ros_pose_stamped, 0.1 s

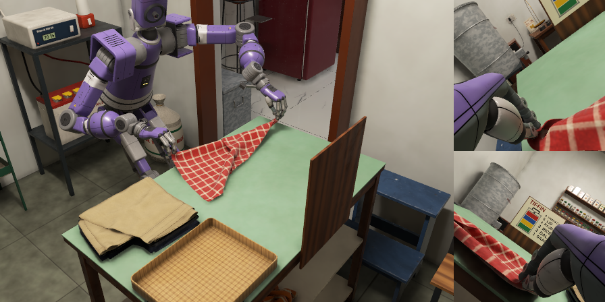R 482 -250 852, 63 13 -76, 75 16 65, 0, tips 12 45 123, 22 50 126, 4 60 124, -12 49 122. L 654 207 873, 27 0 -96, -96 0 -27, 0, tips 14 -44 124, 22 -51 126, 6 -50 127, -12 -47 122. Base. Camera 1591 -1178 1766, -56 63 -54, 75 66 -2
right_pose: {position: {x: 0.4822, y: -0.2496, z: 0.8520}, orientation: {x: 0.591, y: 0.730, z: 0.267, w: 0.216}}
right_gripper: {position: 0.0000}
right_thumb: {thumb_x: 0.0124, thumb_y: 0.0447, thumb_z: 0.1234}
right_index: {index_x: 0.0216, index_y: 0.0505, index_z: 0.1257}
right_middle: {middle_x: 0.0036, middle_y: 0.0596, middle_z: 0.1243}
right_ring: {ring_x: -0.0124, ring_y: 0.0488, ring_z: 0.1217}
left_pose: {position: {x: 0.6536, y: 0.2069, z: 0.8733}, orientation: {x: -0.700, y: 0.702, z: -0.094, w: 0.096}}
left_gripper: {position: 0.0000}
left_thumb: {thumb_x: 0.0144, thumb_y: -0.0445, thumb_z: 0.1243}
left_index: {index_x: 0.0223, index_y: -0.0508, index_z: 0.1256}
left_middle: {middle_x: 0.0062, middle_y: -0.0504, middle_z: 0.1268}
left_ring: {ring_x: -0.0124, ring_y: -0.0468, ring_z: 0.1216}
base: {forward: 0.0000, left: 0.0000, turn_left: 0.000}

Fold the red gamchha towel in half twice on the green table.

right_pose: {position: {x: 0.4822, y: -0.2497, z: 0.8515}, orientation: {x: 0.591, y: 0.730, z: 0.267, w: 0.217}}
right_thumb: {thumb_x: 0.0194, thumb_y: 0.0770, thumb_z: 0.1054}
right_index: {index_x: 0.0183, index_y: 0.0272, index_z: 0.1142}
right_middle: {middle_x: 0.0043, middle_y: 0.0510, middle_z: 0.1205}
right_ring: {ring_x: -0.0124, ring_y: 0.0485, ring_z: 0.1217}
left_pose: {position: {x: 0.6537, y: 0.2070, z: 0.8734}, orientation: {x: -0.699, y: 0.702, z: -0.094, w: 0.097}}
left_thumb: {thumb_x: 0.0199, thumb_y: -0.0785, thumb_z: 0.1053}
left_index: {index_x: 0.0185, index_y: -0.0299, index_z: 0.1150}
left_middle: {middle_x: 0.0049, middle_y: -0.0370, middle_z: 0.1195}
left_ring: {ring_x: -0.0124, ring_y: -0.0464, ring_z: 0.1220}
